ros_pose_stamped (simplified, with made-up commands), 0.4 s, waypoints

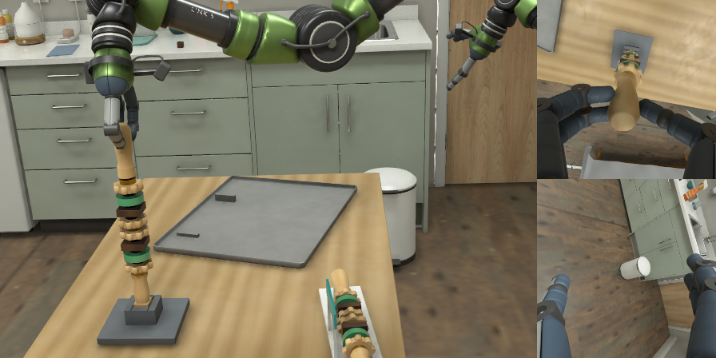R 496 -230 240, 83 -12 -54, 38 -58 72, 126, tips 0 -75 146, 12 74 147, -12 74 147. L 317 851 323, 5 -2 -100, -76 65 -5, 21, tips 0 19 128, 12 -20 130, -12 -19 130. Base. Camera -695 1393 675, 72 -59 -35, -65 -76 -6
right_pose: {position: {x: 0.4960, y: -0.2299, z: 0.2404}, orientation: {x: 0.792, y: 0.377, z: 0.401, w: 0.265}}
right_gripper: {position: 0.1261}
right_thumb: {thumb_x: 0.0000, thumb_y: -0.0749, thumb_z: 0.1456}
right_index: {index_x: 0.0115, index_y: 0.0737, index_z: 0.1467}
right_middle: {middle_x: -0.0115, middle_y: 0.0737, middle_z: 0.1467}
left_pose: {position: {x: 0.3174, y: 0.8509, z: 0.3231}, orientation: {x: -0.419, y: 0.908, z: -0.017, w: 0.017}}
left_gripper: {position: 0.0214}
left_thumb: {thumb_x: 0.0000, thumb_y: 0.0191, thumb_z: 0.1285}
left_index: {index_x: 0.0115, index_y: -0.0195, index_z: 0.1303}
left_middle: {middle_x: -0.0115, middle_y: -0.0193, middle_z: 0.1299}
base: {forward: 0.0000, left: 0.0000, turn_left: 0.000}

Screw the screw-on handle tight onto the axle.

right_pose: {position: {x: 0.4960, y: -0.2298, z: 0.2405}, orientation: {x: 0.792, y: 0.376, z: 0.401, w: 0.264}}
right_thumb: {thumb_x: 0.0000, thumb_y: -0.0748, thumb_z: 0.1456}
right_index: {index_x: 0.0115, index_y: 0.0736, index_z: 0.1467}
right_middle: {middle_x: -0.0115, middle_y: 0.0736, middle_z: 0.1467}
left_pose: {position: {x: 0.3162, y: 0.8521, z: 0.3238}, orientation: {x: -0.032, y: 0.999, z: -0.020, w: 0.011}}
left_gripper: {position: 0.0196}
left_thumb: {thumb_x: 0.0000, thumb_y: 0.0188, thumb_z: 0.1282}
base: {forward: 0.0001, left: -0.0001, turn_left: -0.001}
